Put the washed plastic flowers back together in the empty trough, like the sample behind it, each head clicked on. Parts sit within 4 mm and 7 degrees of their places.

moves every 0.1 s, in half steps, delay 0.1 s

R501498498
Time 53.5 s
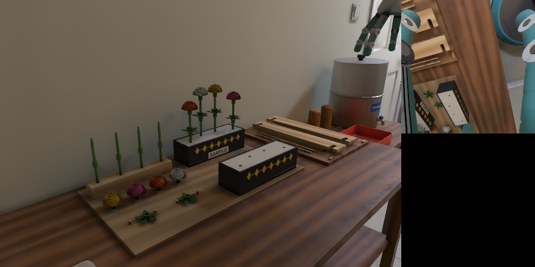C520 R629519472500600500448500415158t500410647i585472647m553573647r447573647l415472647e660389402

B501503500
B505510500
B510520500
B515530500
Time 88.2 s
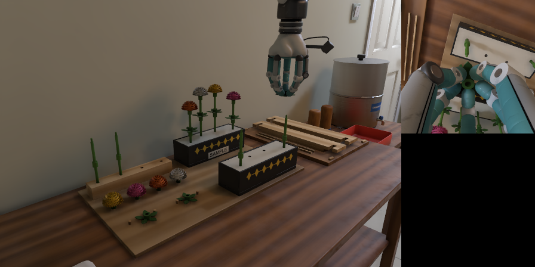C520 R557543466500600501400500494018t500483647i517494648m511514648r490514648l484494648e587441377

hold
hold
hold
R501526496
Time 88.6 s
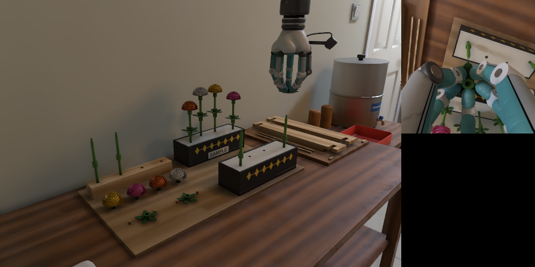C520 R558542466500600500400500495018t500483647i517494648m511514648r490514648l483494648e588440376

R501554496
R500562497
R500554500
R501542498
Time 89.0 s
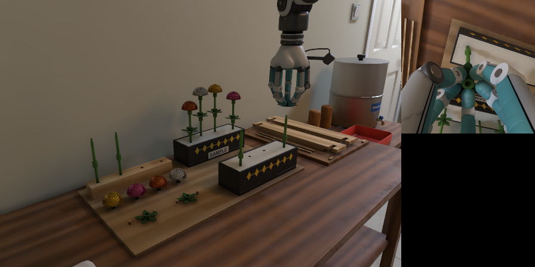C520 R558553465500600500400500495018t500483647i517494648m511514648r490514648l483494648e586442379

R503532497
R501526496
R501524498
R501534498
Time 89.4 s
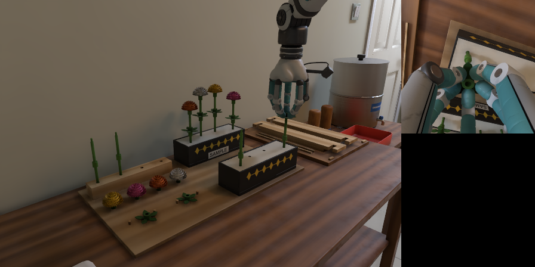C520 R558561465500600500400500495018t500483647i517494648m511514648r490514648l483494648e585445382

R501544498
R501544498
R501540498
R501530498
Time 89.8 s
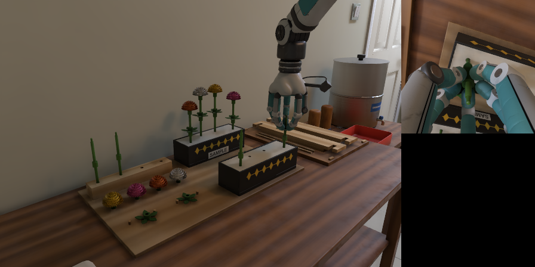C520 R558571465500600500400500495018t500483647i517494648m511514648r490514648l483494648e584449386

R501520498
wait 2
Rt500511494i482506490m489486490r511484489l517506490
Rt500513493i480507488m488484488r512483488l518506488
Rt500512494i482507489m489486489r511484489l517506489
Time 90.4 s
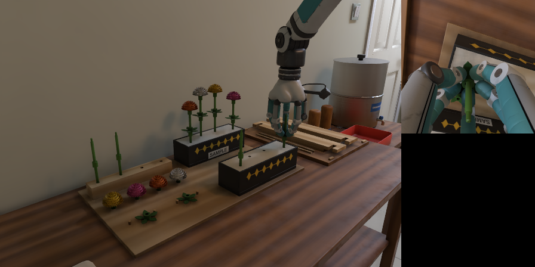C520 R558574466500600500400500495018t500483647i517494648m511514648r490514648l483494648e584451388

Rt500505496i490504493m493492493r506491493l509503493
Rt500497499i501500497m500501497r499501497l499500497
Rt500493500i506499499m503506499r496506499l494498499
Rt500492501i507499500m504507500r496507500l493498500
R500496497r496506501
Rt500498500i502499500m502502500r498502500l497500500
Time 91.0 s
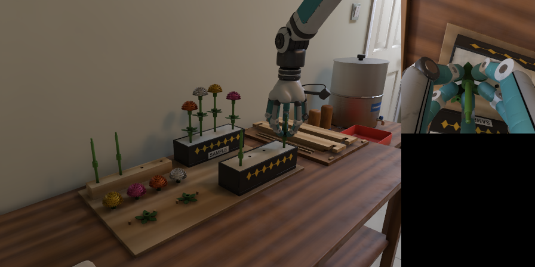C520 R558574466500600500400500495029t500477647i521493646m513518646r487518646l479493646e584451388

hold
Rt500501500
R501496498l501500500
R501472498
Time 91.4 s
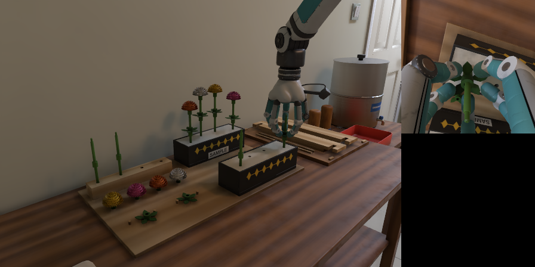C520 R558574465500600500400500495033t500475647i523492646m515520646r485520646l476493646e584451388

R501442498
R498420496
R494410492499498502500
R475410484
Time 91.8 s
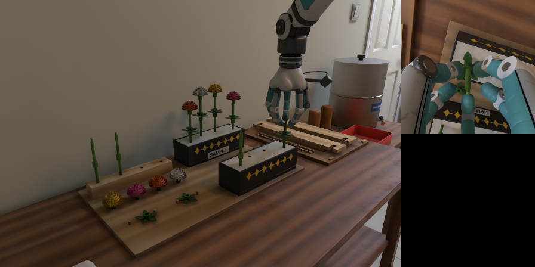C520 R558564465500600500400500495033t500476647i523492646m515520646r485520646l477493646e585446383

R452418470497496503500
R430444456497494503500
R415472449497494503500
R409498446497494503500
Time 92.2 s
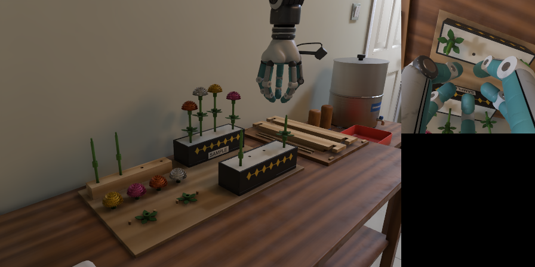C520 R548547459498600499400498492033t500476647i523492646m515520646r485520646l477493646e584440375

R410512445498496506500
R412524446498496506500
R413530448498494506500
R415538449496492505500
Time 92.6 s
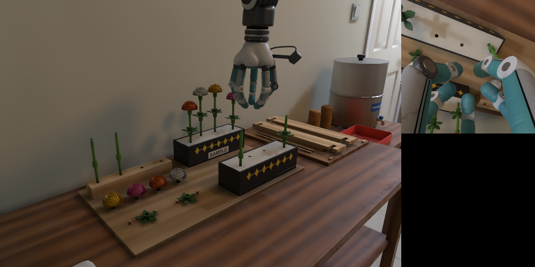C520 R527549447496600497401495488033t500476647i523492646m515520646r485520646l477493646e577440371

R416544450496494505500
R418548451498494506500
R422554452498494506500
R428560455499494504500
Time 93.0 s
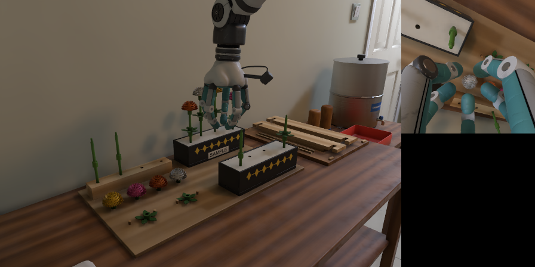C520 R508559436493600494402492483033t500476647i523492646m515520646r485520646l477493646e568444371

R433568459499494504500
R440578465499496504500
R451584471497496503500
R468576478497496503500
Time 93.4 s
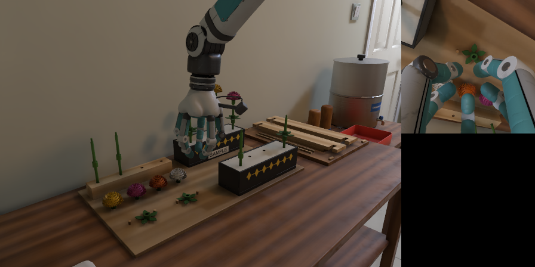C520 R493575426491599493403489479033t500476647i523492646m515520646r485520646l477493646e557452372

R485562490499498504500
R497536497
hold
hold
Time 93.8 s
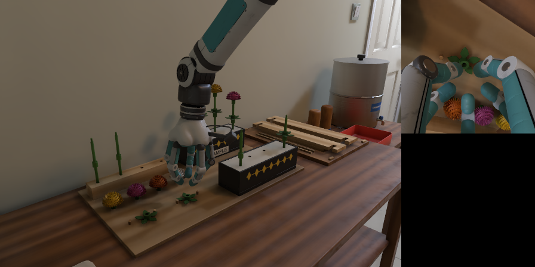C520 R488589423489599491403488477033t500476647i523492646m515520646r485520646l477493646e551460375

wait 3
R503498500
hold
hold
R503522500
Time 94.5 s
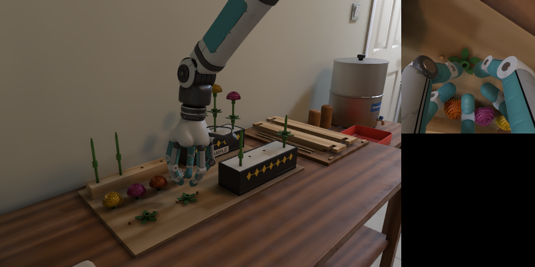C520 R488589423489599491403487477033t500476647i523492646m515520646r485520646l477493646e551460375

R503544500
R503546500
R502536501
R503526500
